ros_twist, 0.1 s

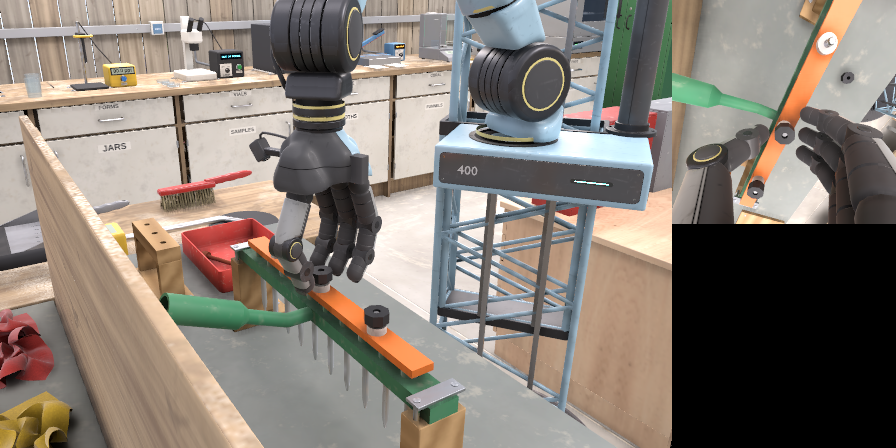R 598 -147 177, 0 -1 -100, -97 24 0, 39, tips 0 -32 176, 30 29 178, 0 30 178, -30 29 178. Camera 1210 144 495, -85 -38 -36, -40 92 -1

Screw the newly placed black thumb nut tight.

twist: {linear: {x: 0.000, y: 0.000, z: 0.000}, angular: {x: 0.00, y: 0.00, z: -0.06}}
gripper: {position: 0.037}
thumb: {thumb_x: 0.000, thumb_y: 0.020, thumb_z: 0.000}
index: {index_x: 0.000, index_y: -0.012, index_z: 0.000}
middle: {middle_x: 0.000, middle_y: -0.021, middle_z: 0.000}
ring: {ring_x: 0.000, ring_y: -0.012, ring_z: 0.001}
